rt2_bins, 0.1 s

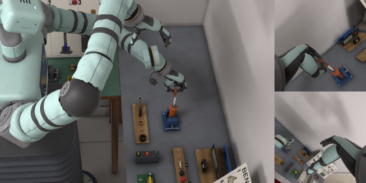R 404 -13 639, 0 0 -100, 100 0 0, 81, tips 13 -10 103, 18 89 104, 3 90 105. L 551 119 215, 6 -14 -99, -100 1 -6, 3, tips 15 -26 91, 15 -46 92, 6 -37 54. Base. Camera 260 -884 1561, 8 60 -80, 100 -8 4

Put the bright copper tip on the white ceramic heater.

0 128 128 128 128 128 128 0 128 128 128 128 128 128 128 128 128 129 128 128 128 128 128 255 128 128 128 128 128 128 128 128 128 128 128 128
